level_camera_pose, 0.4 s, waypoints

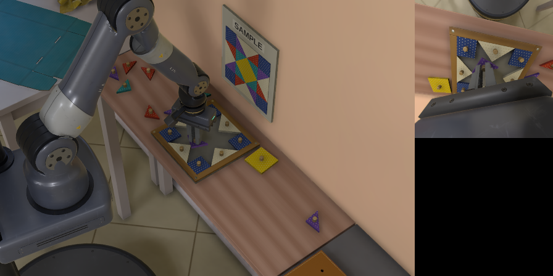R -48 1432 1241, 1 100 0, -90 1 44, 9. Base. Camera 1496, -1 76 65, 100 1 0
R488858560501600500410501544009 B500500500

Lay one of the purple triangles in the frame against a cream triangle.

R480860576501600500402501517000
